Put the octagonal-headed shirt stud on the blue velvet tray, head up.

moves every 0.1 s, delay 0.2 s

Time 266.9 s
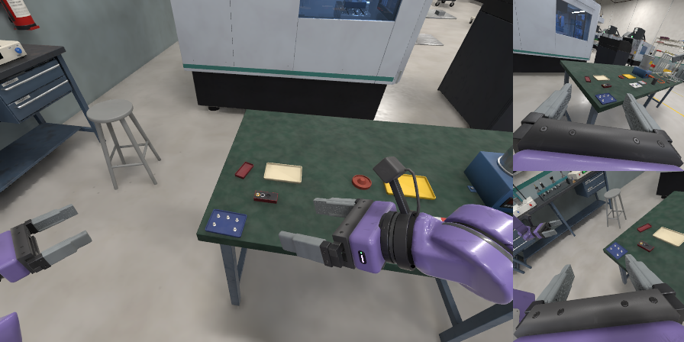C543 R521583310429550550564514576094e630548237 L408608326571507570571493430094e405528288

hold
L506501504499499501500
L514502510497498503500
L526504518494497505500
L537506526492496507500e545487519
L547508532490495508500e556486521
L554510536489495508494e565486519
L558511538489495508500e570487515
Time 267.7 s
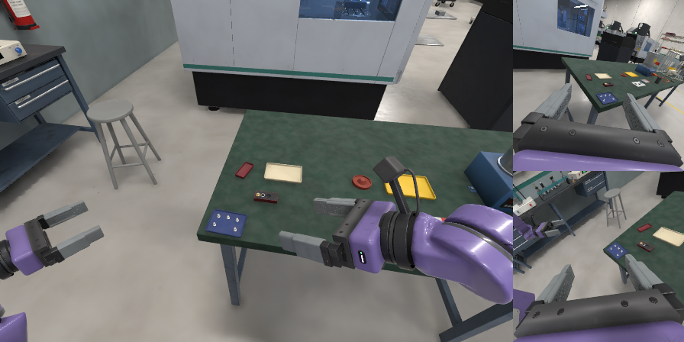C543 R521583310429550550564514576094e630548237 L415609331568514572573493432094e416525293

L559512539489495508493
L560512539489495509500
L560513539488494509494e575493498
L560513539488494509500e576496493
L560514539488494509493e566497489
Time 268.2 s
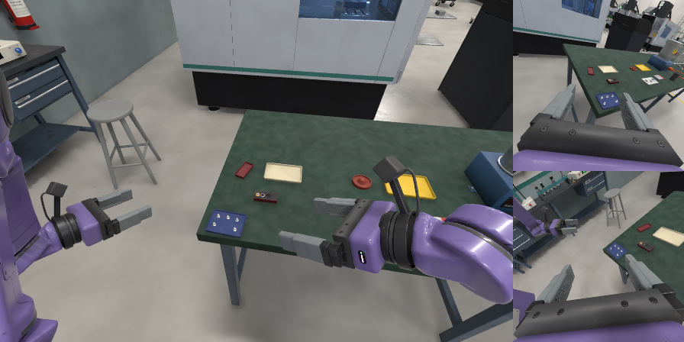C543 R521583310429550550564514576094e630548236 L437613347561531573578492438075e442520297

L560515539489494509500e549496485
L560515539489495509494e531494484
L559515539490494509500e524497486
L558516539489495509493e521500491
L559517539489494509500e519504497
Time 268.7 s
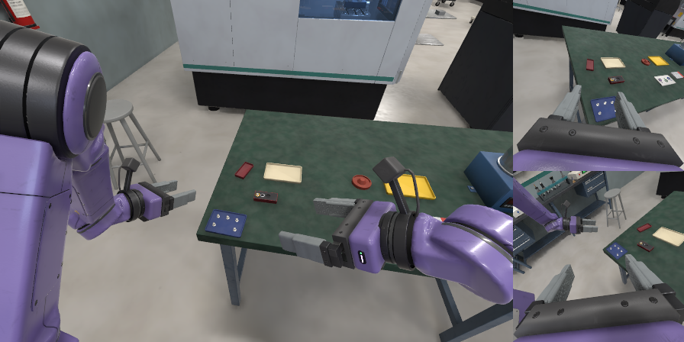C543 R521583310429550550564514576094e629548237 L456618360552547571583492445062e459520294

L559518539489494509494e519509502
L559520539489494509500e520514507
L557522539490494509493e515518514
L556525538490495509500e512524520
L555529537490495508494e506529526
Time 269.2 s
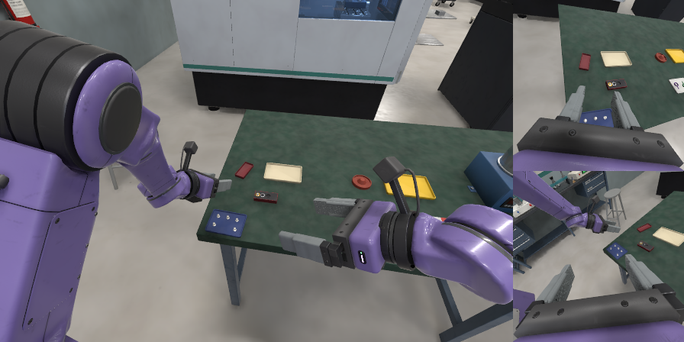C543 R521583310429550550564514576094e630548237 L480626377540564566588494452042e468523294

L550534534489495508500
L542537529489494508500
L530536523491494508500
L517532516493494507500
L508524510495496505500
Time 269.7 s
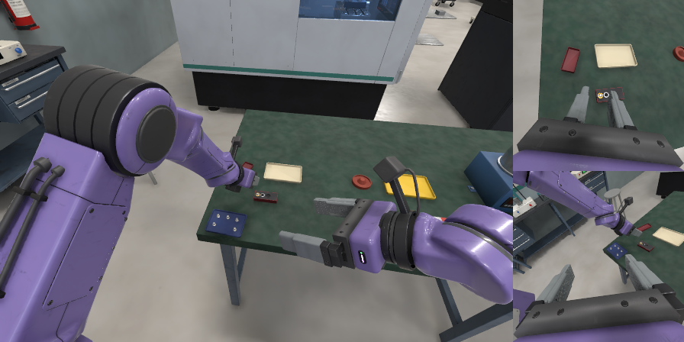C543 R521583310429550550564514576094e630548236 L500639389528577557591497458036e466535306

L503516505
L501508503
hold
hold
hold
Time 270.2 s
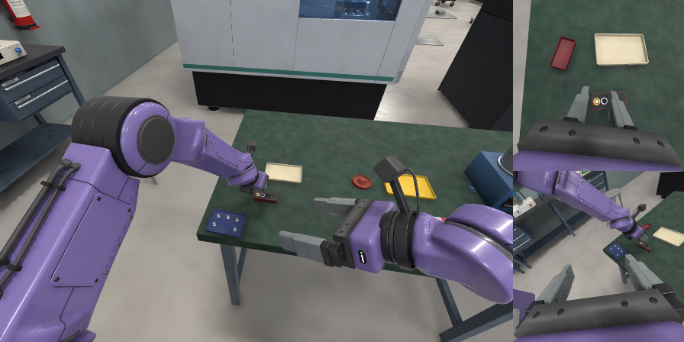C543 R521583310429550550564514576094e630548236 L503647392522582554593500462036e463542311

L500501500500500500492
L500507499
L501513499500500500486
L501517499
L501516500
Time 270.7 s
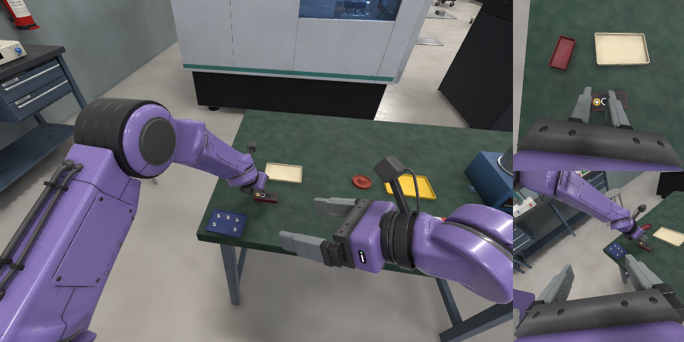C543 R521583310429550550564514576094e630548237 L503649392522582553593500462021e464543312

L500514500
L500510499
L500506500
hold
hold
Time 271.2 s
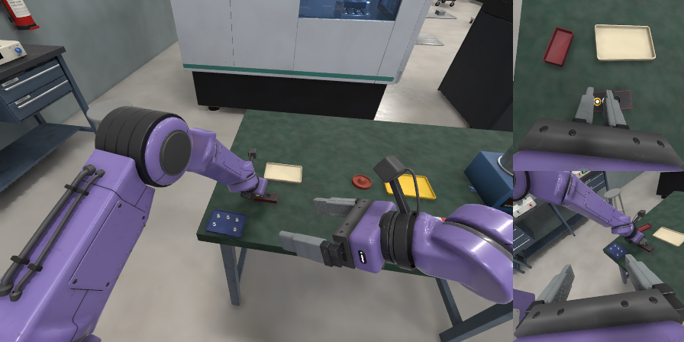C543 R521583310429550550564514576094e630548236 L503654392522582554593500462021e468546312

hold
L500500500500500500480
hold
hold
hold
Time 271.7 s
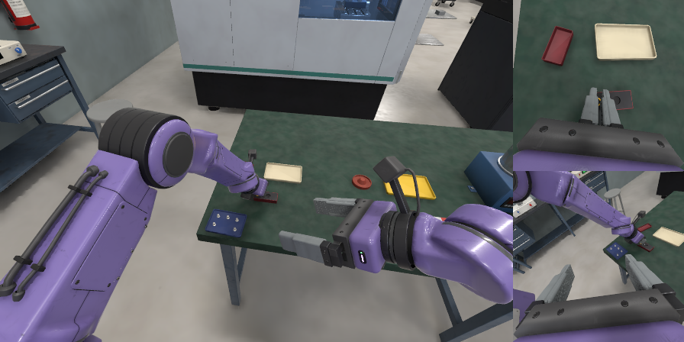C543 R521583310429550550564514576094e630548236 L503654392522582554593500462007e468546312

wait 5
Le500500500
Le497500501
L500499499e490500504
L500495499e479498506
L498489498e473494506
L496482496e476487501
L490477490501499499500e482478494
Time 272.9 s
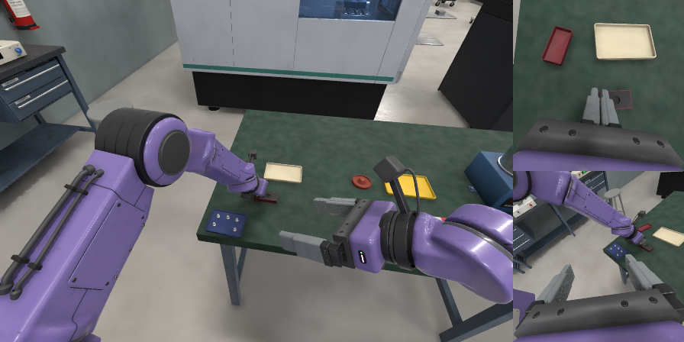C543 R521583310429550550564514576094e630548236 L503654392522582553593500462006e464546313

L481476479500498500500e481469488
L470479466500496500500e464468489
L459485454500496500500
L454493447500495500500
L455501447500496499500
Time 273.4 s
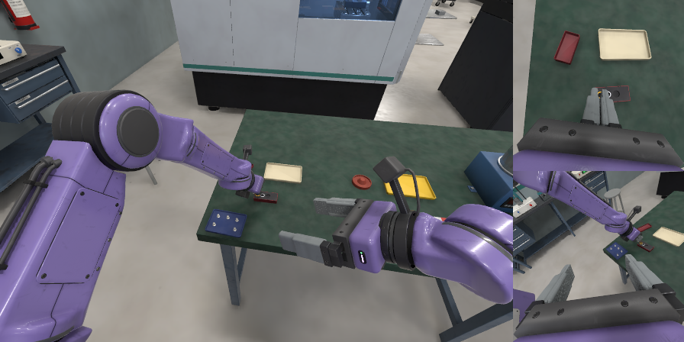C543 R521583310429550550564514576094e629548237 L497646386520581554594501465006e452536310

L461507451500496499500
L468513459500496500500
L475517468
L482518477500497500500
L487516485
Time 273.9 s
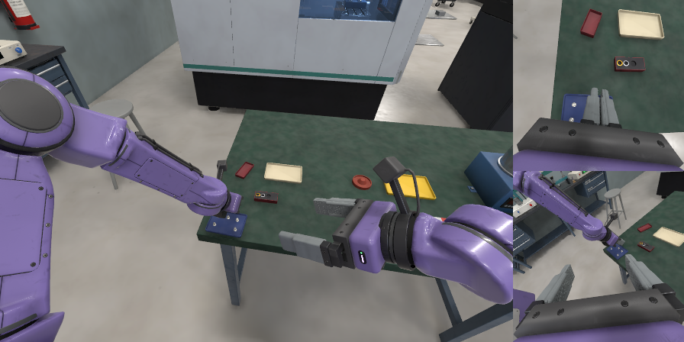C543 R521583310429550550564514576094e630548237 L482647367518581556595500470006e430535308

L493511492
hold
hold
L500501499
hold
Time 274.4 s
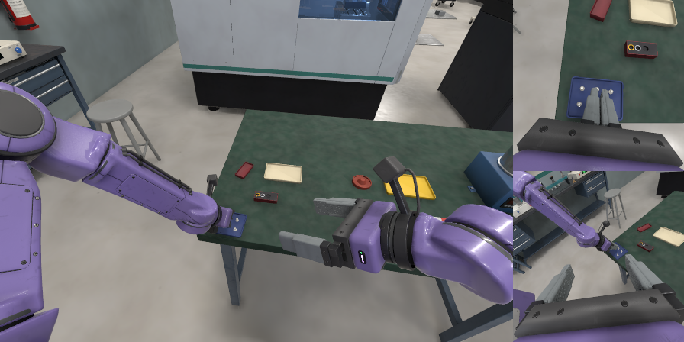C543 R521583310429550550564514576094e630548236 L478652362517581556596500472006e426539309

hold
L500505501
L501509502e506506505
L502512502e506508506
L502511501e505508506
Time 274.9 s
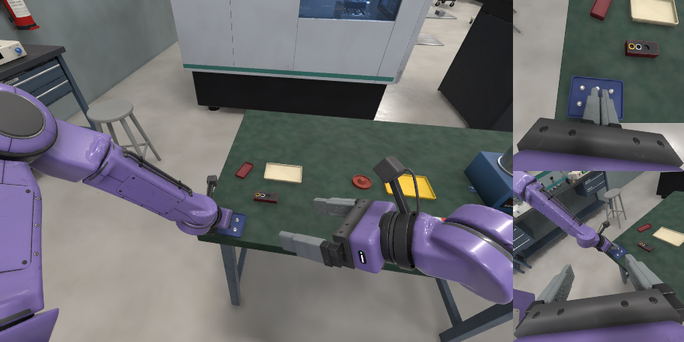C543 R521583310429550550564514576094e630548237 L478652362517581556596500472006e426539309

L501509500e502507504
L500506500e500505503
Le500503502
hold
hold
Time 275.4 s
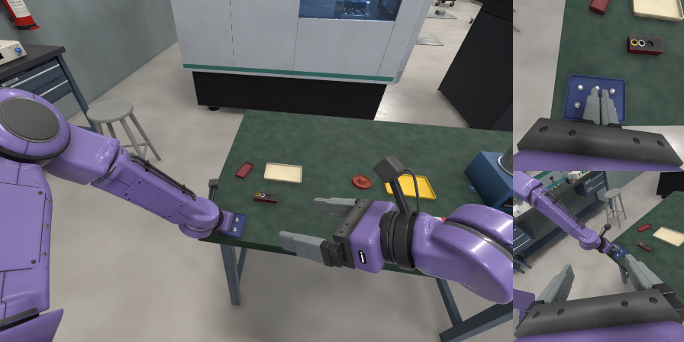C543 R521583310429550550564514576094e630548237 L479656363517581556596500472006e427542311

hold
hold
L500501500500500500510
hold
hold
hold
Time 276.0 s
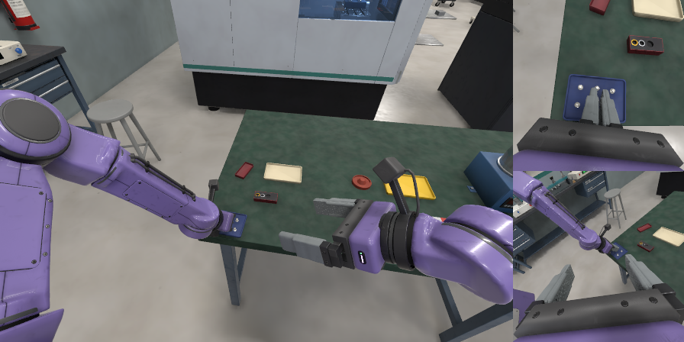C543 R521583310429550550564514576094e630548237 L479657363517581556596500472016e427542312

L500497500
L500493500
L499486499500500500508
L499479499
L499468496500500500523
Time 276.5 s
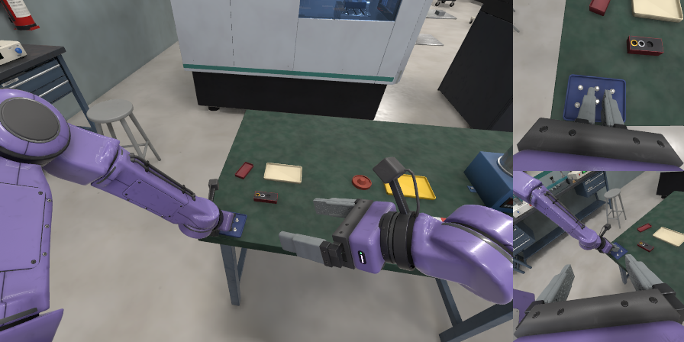C543 R521583310429550550564514576094e630548236 L479655363517581556596500472018e427541311

L498457491
L497452487500500500510
L495452484
L495459483
L495468485e503470470
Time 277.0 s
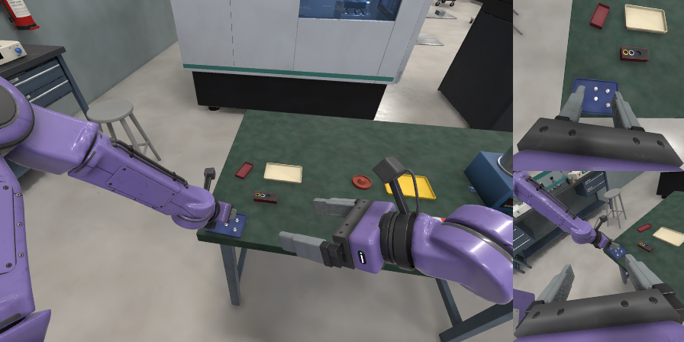C543 R521583310429550550564514576094e630548237 L478640360517581556596500472051e426529302

L497478489e505478477
Le506486486
L499494497
hold
hold
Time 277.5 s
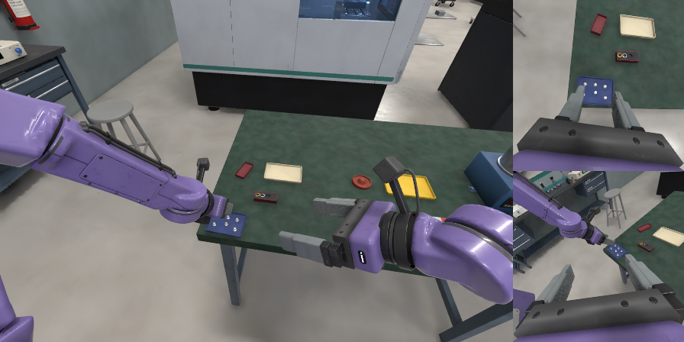C543 R521583310429550550564514576094e630548237 L476631356517581556596500472051e426520294

hold
L500500500
hold
hold
hold
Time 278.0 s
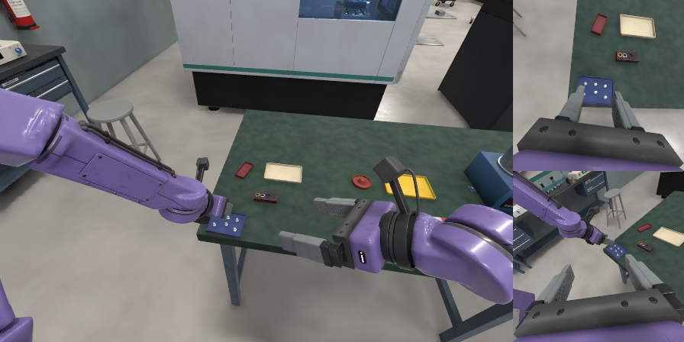C543 R521583310429550550564514576094e630548237 L476631356517581556596500472051e427520293

hold
hold
hold
hold
hold
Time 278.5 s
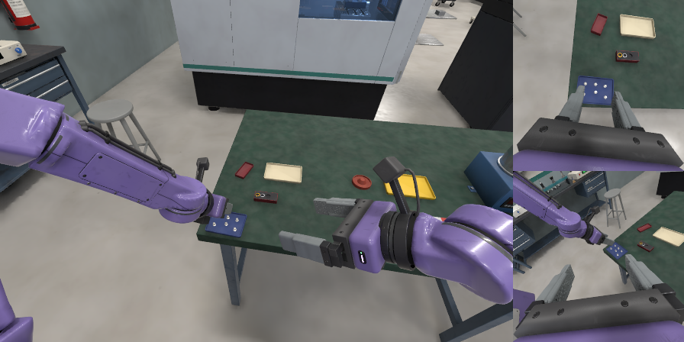C543 R521583310429550550564514576094e630548236 L476631356517581556596500472051e427520293

done
